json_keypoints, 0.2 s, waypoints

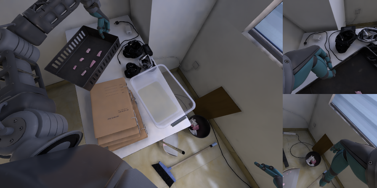R 348 -467 874, 0 0 -100, 100 0 0, 96, tips 15 -12 123, 21 106 124, 4 106 125, -13 107 122. L 508 556 955, -42 -7 -91, -89 -16 42, 0, tips 20 -31 123, 20 -42 109, 6 -36 95, -10 -27 83. Base. Head 37 69. Camera 204 34 1382, 29 22 -93, 61 -80 0
{"right": {"points": [348.1, -466.8, 993.9, 290.1, -466.8, 874.0, 406.1, -466.7, 873.9], "thumb": [14.9, -12.0, 123.1], "index": [21.1, 105.6, 124.2], "middle": [3.9, 106.3, 125.3], "ring": [-12.6, 106.7, 121.6]}, "left": {"points": [557.9, 564.8, 1063.9, 498.8, 554.2, 959.5, 516.7, 557.4, 951.0], "thumb": [19.9, -31.1, 122.7], "index": [20.4, -42.0, 108.7], "middle": [5.6, -35.6, 95.4], "ring": [-9.9, -27.0, 83.1]}, "base": [0.0, 0.0, 0.000], "head": [0.650, 1.202]}

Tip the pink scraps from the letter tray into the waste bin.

{"right": {"points": [348.4, -466.6, 993.9, 290.4, -466.5, 873.9, 406.4, -466.4, 873.9]}, "left": {"points": [553.5, 500.7, 1072.2, 492.0, 499.1, 968.7, 510.0, 499.2, 960.0], "thumb": [21.5, -63.9, 107.9], "index": [19.4, -30.0, 100.4], "middle": [5.6, -29.6, 95.4], "ring": [-9.6, -29.4, 88.4]}, "base": [-0.1, 0.1, 0.000]}
